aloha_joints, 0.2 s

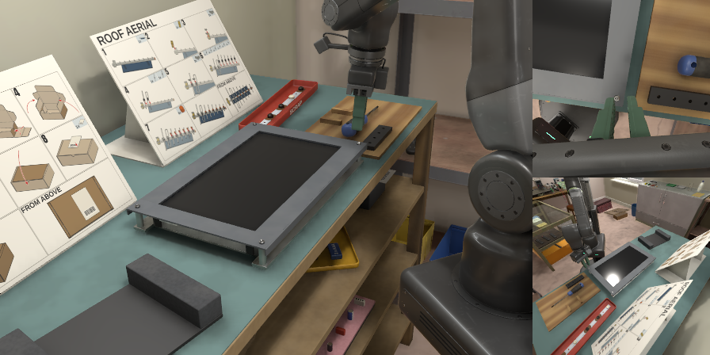R joints -15 21 101 4 55 139, 455 50 90, 3 7 -100, 80 -60 -1, 15. Torso joints 354. Base. Camera -507 599 549, 83 -30 -47, -36 -93 -4
[-0.256, 0.370, 1.770, 0.070, 0.953, 2.434, 0.14, 0.354, 0.000, 0.000, 0.000]

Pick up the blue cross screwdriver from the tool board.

[-0.193, 0.379, 1.710, 0.175, 1.014, 1.843, 0.37, 0.354, 0.000, 0.000, 0.000]
